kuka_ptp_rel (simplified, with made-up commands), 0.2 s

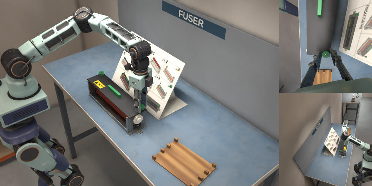R joints 2 69 -83 87 68 85 162, 418 -389 128, 0 1 -100, 93 37 0, 35. Torso joints 389. Base. Camera -201 -1255 1013, 46 65 -61, 81 -59 -2

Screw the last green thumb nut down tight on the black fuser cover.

PTP_REL {A1 1.02, A2 -1.64, A3 2.10, A4 -0.91, A5 -2.15, A6 -1.28, A7 -21.70}
